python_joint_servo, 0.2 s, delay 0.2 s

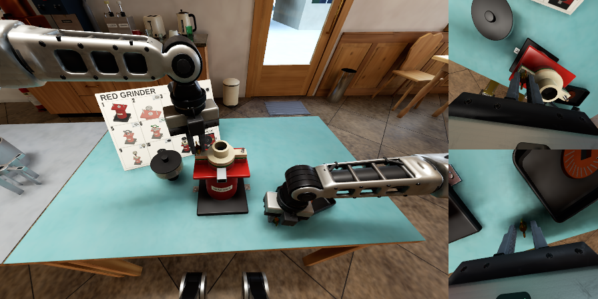R joints 74 50 -108 128 62 -73 91, 291 -164 22, 0 0 -100, -12 -99 0, 30. L joints 106 28 -100 105 103 -84 96, 405 71 222, 0 0 -100, 36 -93 0, 15. Torso joints 371. Base. Head 0 46. Camera 121 0 506, 70 0 -72, 0 -100 0
right.servo_j([1.285, 0.864, -1.886, 2.238, 1.081, -1.282, 1.595])
right.gripper.move(0.030)
left.servo_j([1.845, 0.484, -1.744, 1.831, 1.795, -1.470, 1.678])
left.gripper.move(0.015)
torso.move(0.371)
base.move(0.000, 0.000, 0.000)
head.move(-0.001, 0.798)

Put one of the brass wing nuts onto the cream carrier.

right.servo_j([1.270, 0.857, -1.896, 2.227, 1.057, -1.271, 1.651])
left.servo_j([1.811, 0.490, -1.720, 1.833, 1.767, -1.483, 1.361])
left.gripper.move(0.000)
torso.move(0.372)
